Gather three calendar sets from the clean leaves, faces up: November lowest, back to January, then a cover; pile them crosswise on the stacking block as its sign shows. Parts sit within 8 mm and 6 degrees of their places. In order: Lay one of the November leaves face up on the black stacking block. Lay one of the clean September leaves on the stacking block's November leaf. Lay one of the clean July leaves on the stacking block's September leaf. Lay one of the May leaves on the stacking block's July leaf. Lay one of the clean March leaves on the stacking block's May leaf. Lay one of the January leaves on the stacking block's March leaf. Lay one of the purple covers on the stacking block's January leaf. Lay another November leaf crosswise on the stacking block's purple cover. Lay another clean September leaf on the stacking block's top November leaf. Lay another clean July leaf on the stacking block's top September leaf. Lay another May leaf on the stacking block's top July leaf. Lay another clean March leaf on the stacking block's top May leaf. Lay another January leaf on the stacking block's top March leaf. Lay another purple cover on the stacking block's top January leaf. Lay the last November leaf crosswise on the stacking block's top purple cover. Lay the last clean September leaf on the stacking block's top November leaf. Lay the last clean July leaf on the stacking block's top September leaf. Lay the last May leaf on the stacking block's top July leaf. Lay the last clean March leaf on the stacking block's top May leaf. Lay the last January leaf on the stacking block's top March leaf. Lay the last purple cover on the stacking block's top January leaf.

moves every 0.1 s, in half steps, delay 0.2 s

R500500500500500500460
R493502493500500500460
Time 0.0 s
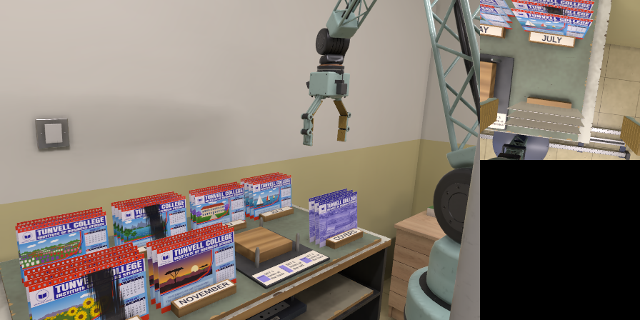C512 R575545550500600500577500563176e601397454

R482504483500502500460
R462508464500506500500
R441514445500512500460
R427518433501520498460
R422520427498528499460
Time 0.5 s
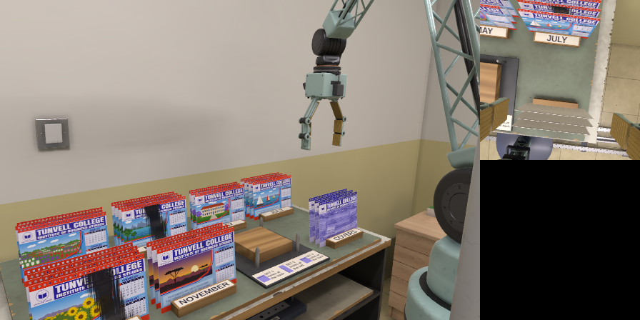C512 R566548541501600501581499558136e598396450

R420518426498534499460
R420518426497536501460
R421518424497536501460
R420520426497536501460
R420520426497536501460
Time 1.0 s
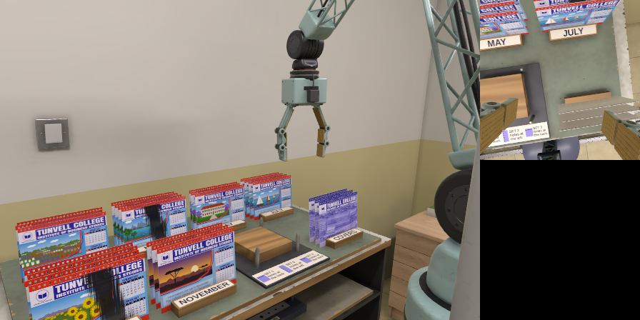C512 R548552523504600501594496533118e591394442

R421520424496536502460
R421520424496536502460
R420520426496538502460
R418520424496538502460
R420520426496536502460
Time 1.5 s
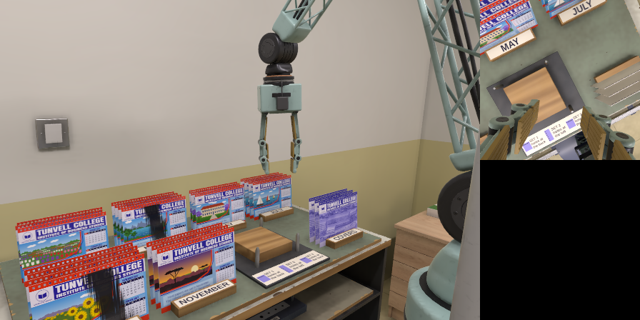C512 R527557503506600500600494500054e581395437

R420520426496536502469
R420520426496538502500
R418520424496538502500
R418520424496536502500
R419520427496536502500
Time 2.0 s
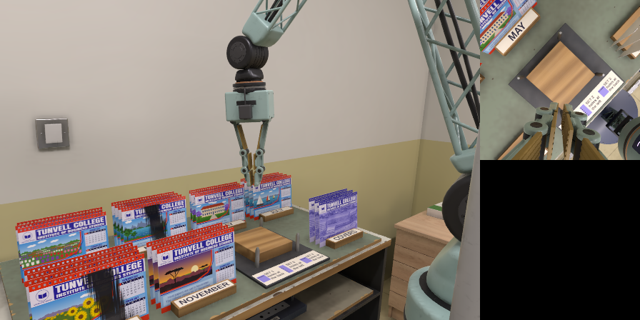C512 R507562483507600498594492467008e569397433

R419520427496536502500
R418520424496538502500
R418522424496538502500
R419520427496536502500
R420520426496534502500
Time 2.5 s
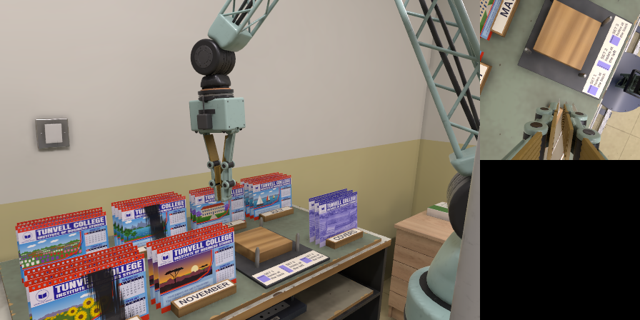C512 R486568463508600496578491438008e555401429

R426518432496526502500
R434516440496516502500
R450512456495510504500
R467508470
R485504487
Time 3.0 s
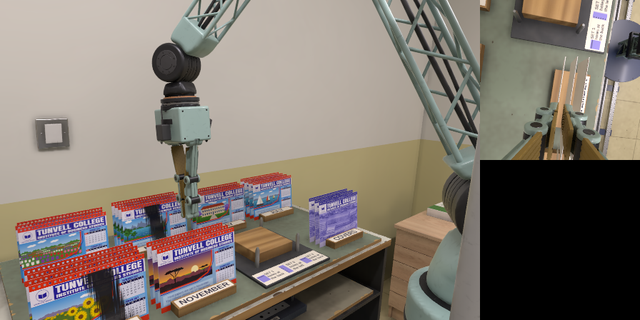C512 R469572446508599494563490423008e543406424

R493502495498500503500
hold
hold
R499500502
R501504506
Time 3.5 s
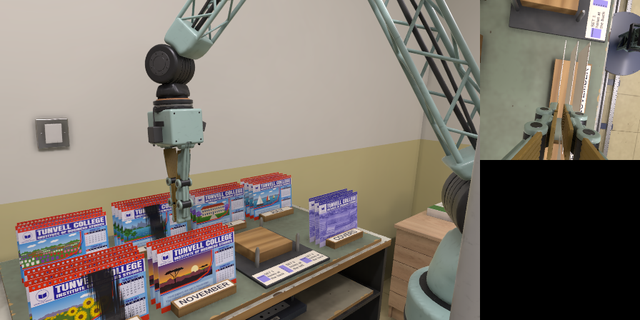C512 R467573444507599492563490423008e542406424

R505510511
R508516513
R508522513
R510528510
R508530506
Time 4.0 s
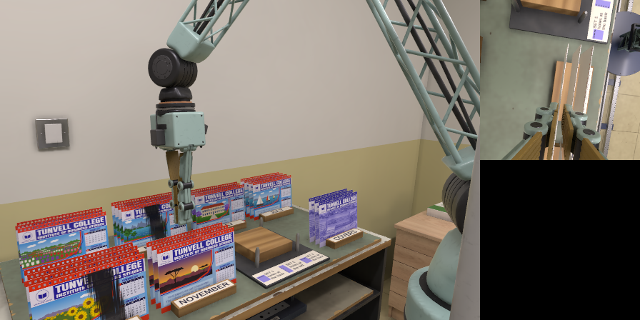C512 R468576447506599492563490423008e541407426

R506528502
R504526501
R503518499
R501508498
hold
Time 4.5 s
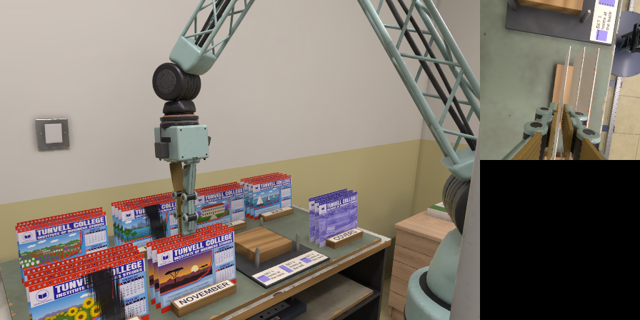C512 R470583448506599492563490423008e537410427

hold
hold
R500500500500500500492
hold
hold
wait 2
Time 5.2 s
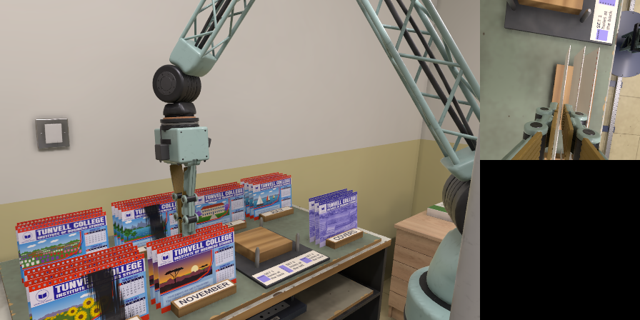C512 R470583447506599492563490423002e537410427

hold
R499492502
R499476502
R498454506
R500440510
R507442532
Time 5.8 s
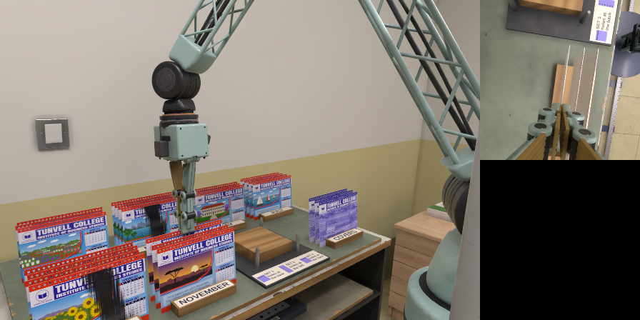C512 R469578448506600492563490423000e540408426

R520452560
R528470575
R529484571
R524494557
R518498544
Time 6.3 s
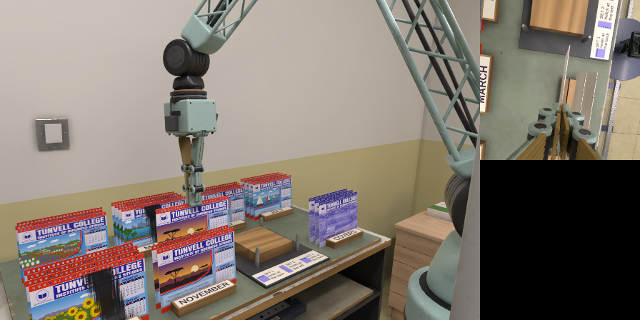C512 R474567462505599491563489423000e549405431

R523498545
R532496556
R545496572499500497500
R558496581496500495500
R569498584491500492500
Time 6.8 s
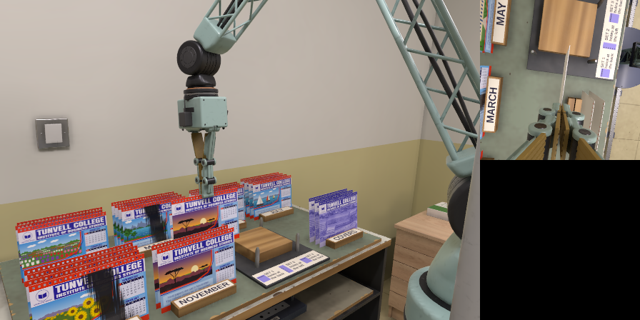C512 R483566479507599490563488423000e552405438

R573500577484500484500
R568502564482500480500
R557506544484498481500
R549504524489498485500
R540506516492498487500
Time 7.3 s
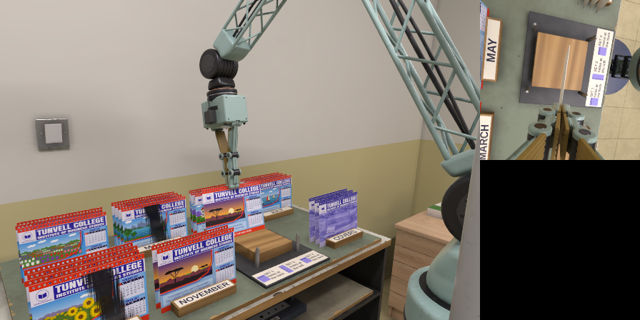C512 R499566495516596477561472426000e553409454

R544510513489500488500
R559518521484500484500
R563530521481500485500
R547540516486500488500
R529542508494498491500
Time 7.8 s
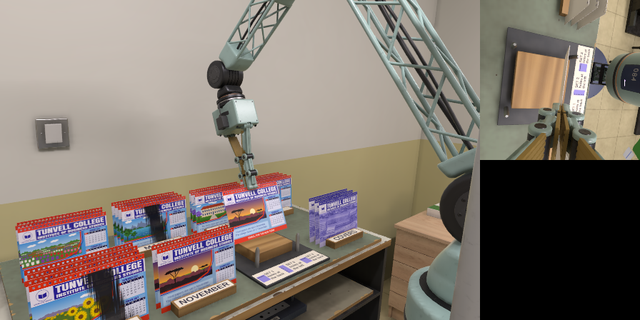C512 R512570500526590466557457430000e551415465

R511532502501498496500
R501520498
hold
R500502500
hold
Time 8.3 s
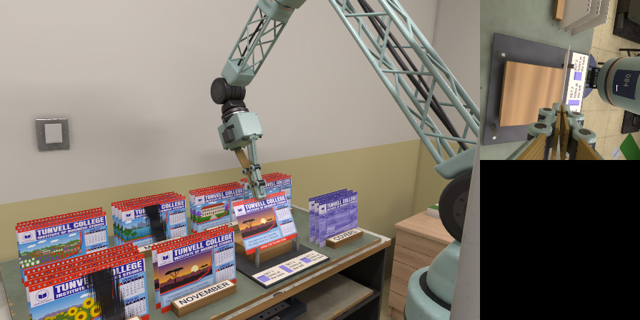C512 R516577501530588464556453432000e548419470

hold
R500500500500500500520
hold
hold
hold
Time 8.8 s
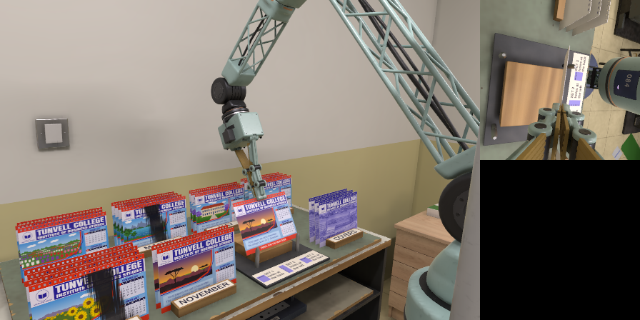C512 R516577501530588464556453432012e548419470

hold
hold
R497504505
R489514512
R482530522
R477548530
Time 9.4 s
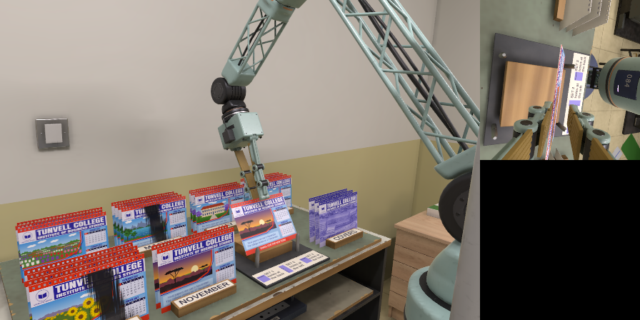C512 R515577502530589464556453432026e547420471

R476558532
R478564529
R481564524
R484562520
R487552515
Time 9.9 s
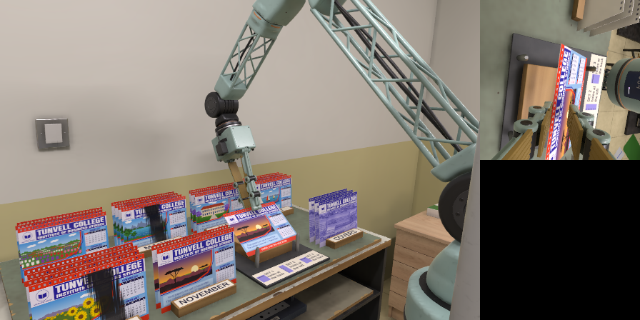C512 R510591509530588463556452432026e538432481

R489540512
R490528510
R492522509
R493512510
R492504512
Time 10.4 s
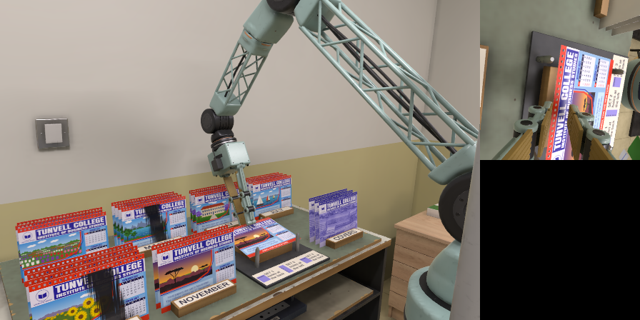C512 R506602512530588463556452432026e534440487

R493500510
hold
hold
hold
R498486499
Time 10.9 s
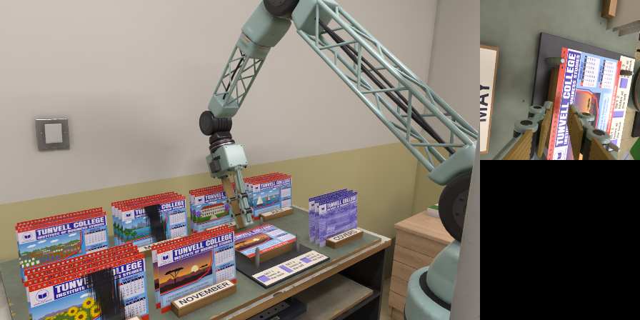C512 R505603514530588464556453432026e533440487

R495470494500500500483
R485452473502498501500
R472446449501496503500
R461448427504492505500
R455458418505488506500
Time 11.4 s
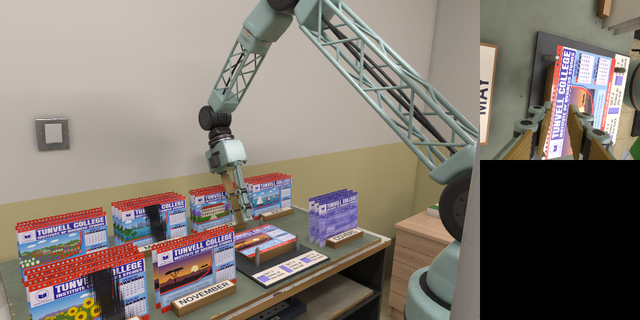C512 R503596511529589465557454432017e535434480

R453464409504486508500
R453466409504484508500
R452468411503486509500
R450468410505486511500
R451470408503486509500
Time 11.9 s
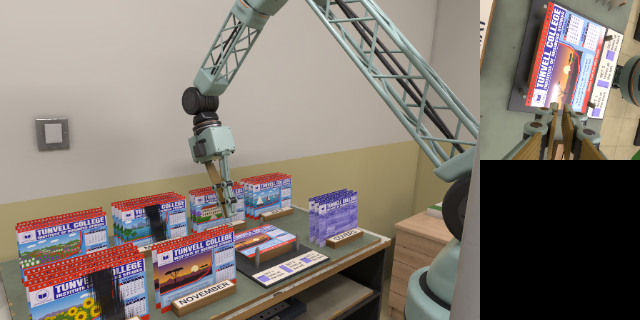C512 R490585486527593475569463438008e534422459

R450470407503486509500
R450472410503486509500
R451474408502486511500
R450476407502486511500
R450478407503488509500
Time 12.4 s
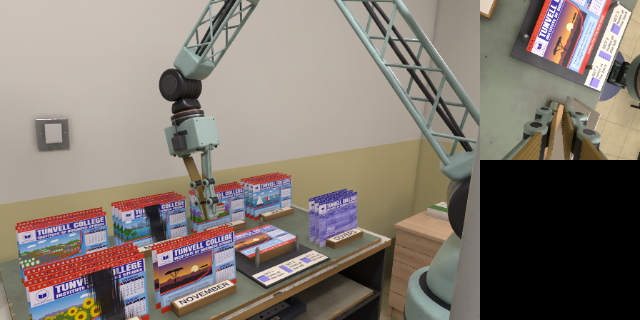C512 R479578464523596483579471445008e535414438

R450480407503488509500
R447482408504486512500
R447486408504486512500
R448488406502486511500
R448494406503486509500
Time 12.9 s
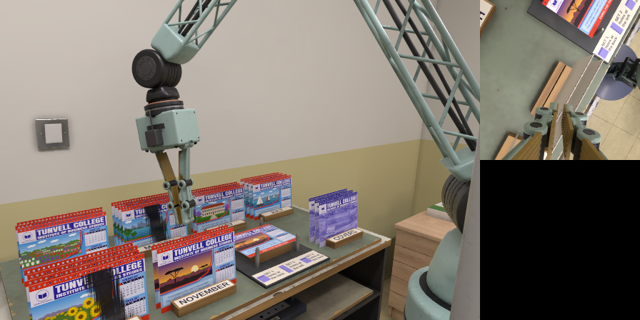C512 R466573439516598491587481455008e535409420

R449498409503488509500
R455502418502490508500
R463504433498494506500
R474504453
R483504471
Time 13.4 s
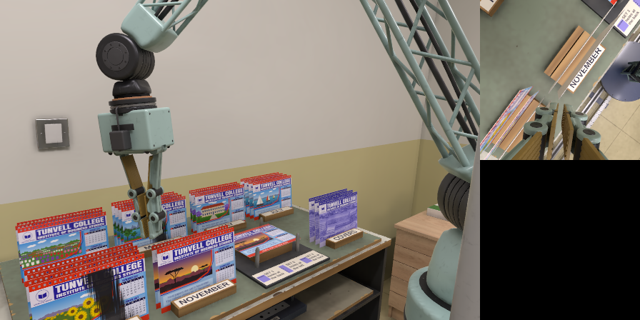C512 R454572416511599498593489465008e533410407

R494502488
hold
R499500502499500502500
R499500502
hold
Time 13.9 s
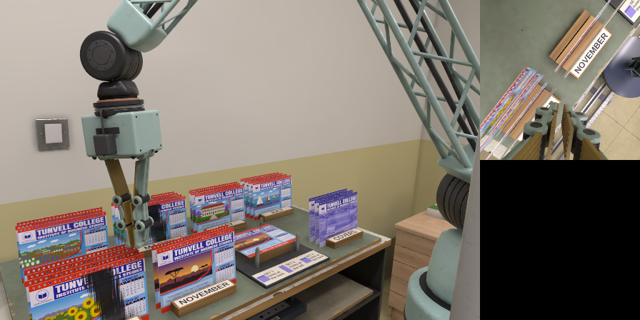C512 R451572410510599497593490465008e532410406

R497500501
R486502500500502500500
R470502501500508500500
R452504503500518500500
R439506504500528500500
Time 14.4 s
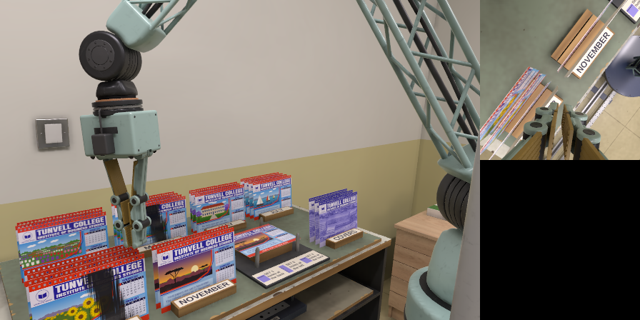C512 R447572410509600496592490461008e530411406

R431508506500534500500
R429508505499536502500
R429508505499536502500
R429508505501536503500
R434506503501532503500
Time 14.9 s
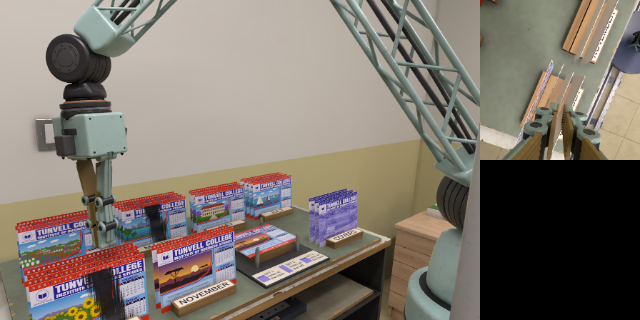C512 R430574411509599493577489437008e517420408

R444504503501526503500
R459504503501516503500
R472504502499508504500
hold
R496500499
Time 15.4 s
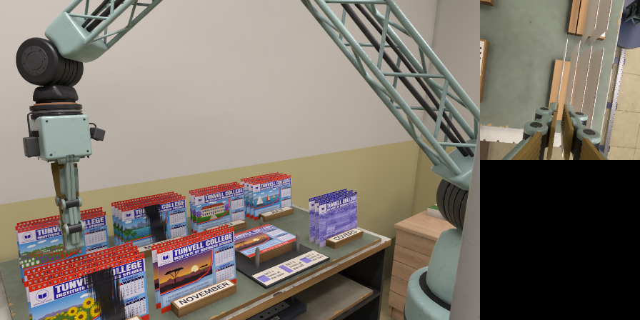C512 R417575412507599492563489423008e509426409

hold
hold
R508508506
R515516510
R518526512
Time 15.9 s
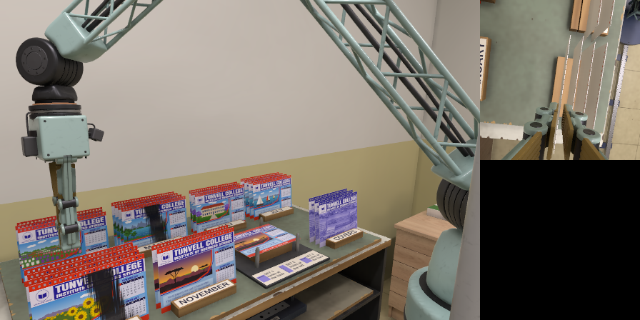C512 R417575412506599492563490423008e510426409

R518530510
R517528507
R513522506
R507512505
R502506501
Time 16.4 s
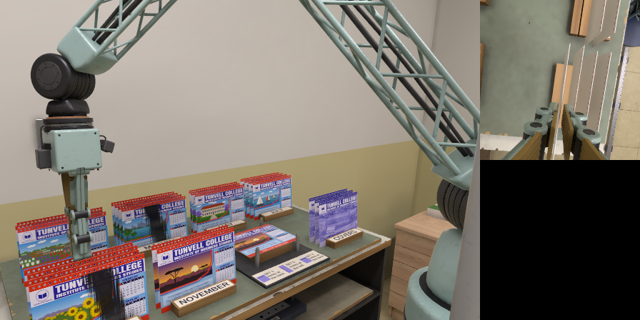C512 R421582414506599492563490423008e510426411

R500502500
R500500500501500498492
hold
hold
hold
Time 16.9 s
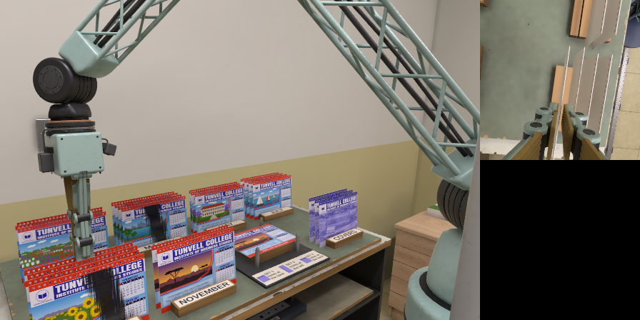C512 R422583415507599492563490423003e509427411

R500498500
R499484502
R498468503
R500452507
R505446513
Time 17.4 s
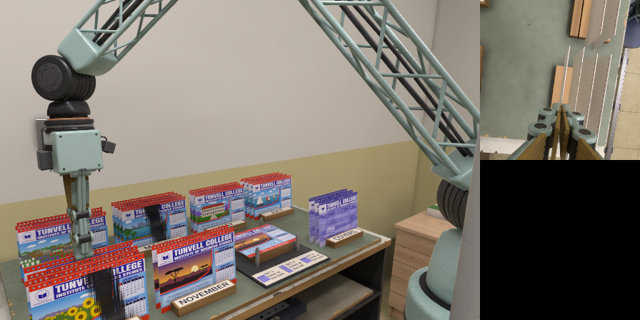C512 R421580415507599492563490423000e510426411

R524448536500500500500
R543460561
R559474580
R568484585
R569490586
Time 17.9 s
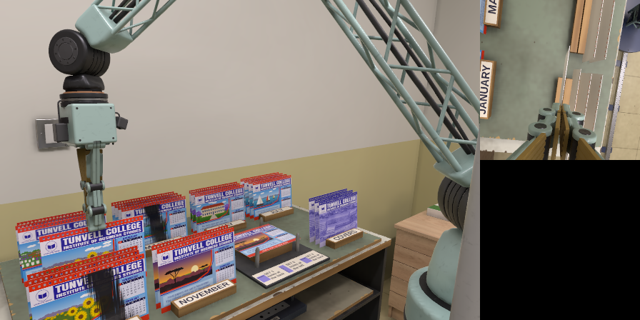C512 R431568429505600491563490423000e521418416

R569494586
R570496585
R574496583
R577496579
R579496579
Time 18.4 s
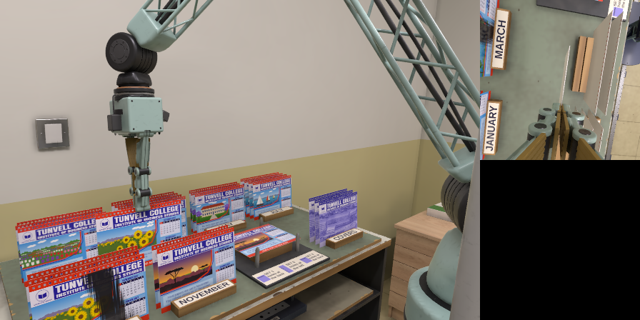C512 R449567452505599491563490423000e533412427

R580498577499500494500
R580498577496500492500
R580500577494498488500
R580500577490498486500
R583502574487500484500
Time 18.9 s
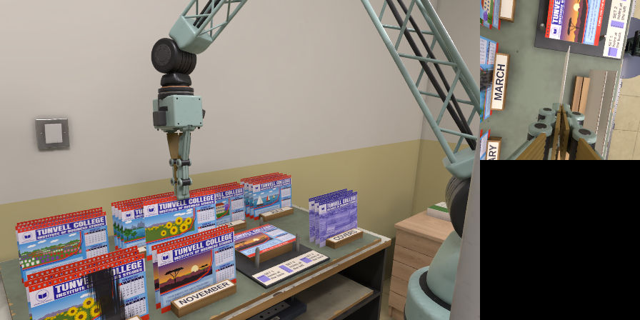C512 R470566472509599487563484424000e543409437

R588504570485500483500
R592504563485500483500
R596506559487498484500
R596510554487498484500
R597512552485498483500
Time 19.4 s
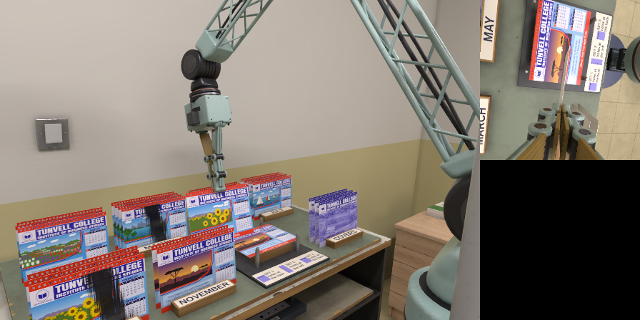C512 R494567490520594473560467427000e547412453

R594518547485498483500
R587524543489498485500
R564532530494500488500
R541534518497498493500
R518534505501498496500
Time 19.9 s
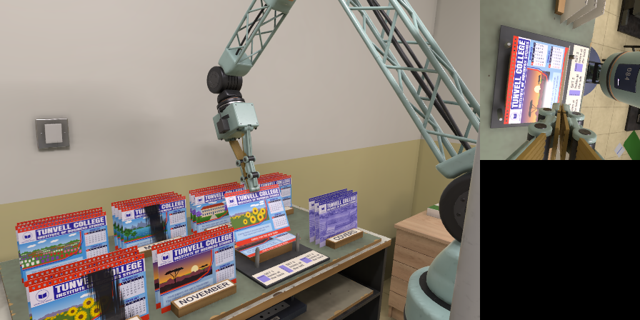C512 R513571500528589463556454431000e550417467

R506526502
R500514500
hold
hold
hold
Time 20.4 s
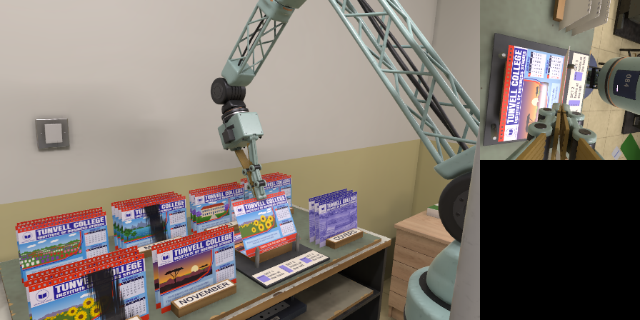C512 R516577501530588464556453432000e548419470

R500500500500500500520
hold
hold
hold
hold
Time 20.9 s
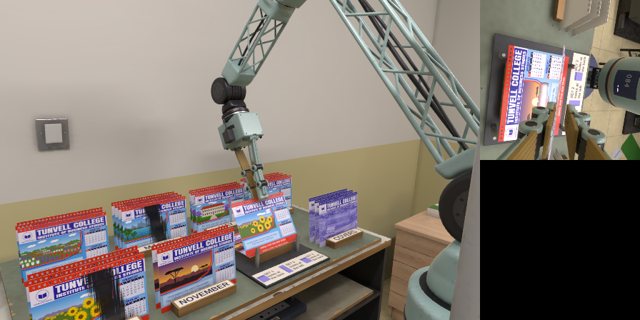C512 R516577501530588464556453432026e548419470

hold
R495506504
R489514512
R482530522
R477546530
R474558531
